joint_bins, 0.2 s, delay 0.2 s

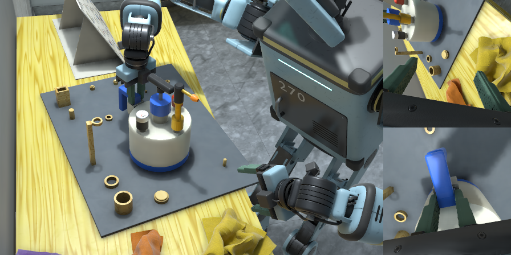R joints 139 75 -114 120 -86 87 130, 410 -381 981, 1 -2 -100, -100 -5 -1, 24. L joints 94 52 -65 110 116 -64 45, 459 106 1034, -7 -78 -62, 5 62 -79, 90. Torso joints 431. Base. Camera 1127 541 1911, -54 -52 -67, -73 68 6

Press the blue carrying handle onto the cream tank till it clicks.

128 128 128 128 127 128 128 0 128 128 128 128 128 128 128 209 128 128 128 128
